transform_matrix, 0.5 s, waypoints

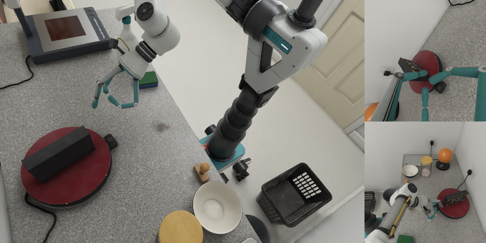R 633 -134 159, 79 5 -61, -61 -4 -79, 9, tips 0 0 200, 14 8 146, -14 8 146. Camera 715 312 735, -40 -39 -83, -83 54 14
matrix: 0.066 -0.606 0.793 0.633 -0.998 -0.043 0.051 -0.134 0.003 -0.794 -0.608 0.159; gripper: 0.009; thumb: 0.000 0.000 0.200; index: 0.014 0.008 0.146; middle: -0.014 0.008 0.146

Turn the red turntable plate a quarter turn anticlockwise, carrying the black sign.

matrix: 0.052 -0.611 0.790 0.634 -0.999 -0.029 0.043 -0.134 -0.003 -0.791 -0.611 0.159; gripper: 0.056; thumb: 0.000 -0.044 0.207; index: 0.040 0.023 0.185; middle: -0.040 0.023 0.185
